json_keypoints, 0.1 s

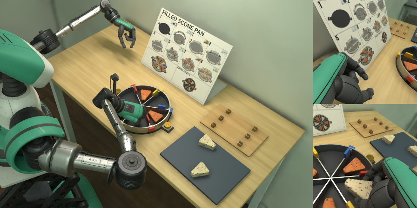R 461 -94 929, 24 28 -93, 75 -66 -1, 22, tips 15 19 124, 15 70 125, 7 43 69, -10 41 61, -21 40 56. L 616 283 983, -31 -60 -74, -90 44 2, 9, tips 15 -30 124, 16 -64 125, 6 -43 74, -10 -40 66, -21 -39 60. Base. Camera 64 -899 2002, 35 57 -75, 86 -51 1
{"right": {"points": [432.3, -127.5, 1040.5, 445.0, -79.8, 929.1, 476.9, -107.6, 928.9], "thumb": [14.6, 19.3, 124.3], "index": [14.6, 69.9, 125.3], "middle": [6.6, 43.3, 69.0], "ring": [-10.2, 41.2, 61.5], "little": [-21.1, 40.4, 55.8]}, "left": {"points": [653.0, 355.5, 1070.8, 602.7, 289.4, 982.9, 628.8, 276.8, 982.3], "thumb": [15.1, -29.6, 124.0], "index": [15.5, -64.0, 125.1], "middle": [6.5, -43.2, 74.0], "ring": [-9.8, -40.3, 66.2], "little": [-21.0, -38.7, 59.8]}, "base": [0.0, 0.0, 0.000]}

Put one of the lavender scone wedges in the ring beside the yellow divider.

{"right": {"points": [432.7, -128.3, 1038.5, 450.8, -85.2, 927.1, 471.8, -103.5, 926.9], "thumb": [14.8, 22.9, 123.9], "index": [14.9, 66.1, 124.7], "middle": [6.5, 43.4, 69.6], "ring": [-10.3, 41.4, 61.1], "little": [-21.0, 39.8, 56.2]}, "left": {"points": [652.8, 355.2, 1071.0, 602.6, 289.1, 983.1, 628.7, 276.5, 982.4], "thumb": [15.6, -29.1, 124.0], "index": [16.0, -64.0, 125.5], "middle": [6.4, -43.5, 73.8], "ring": [-9.9, -40.3, 66.2], "little": [-20.7, -38.6, 59.9]}, "base": [0.0, 0.1, 0.000]}
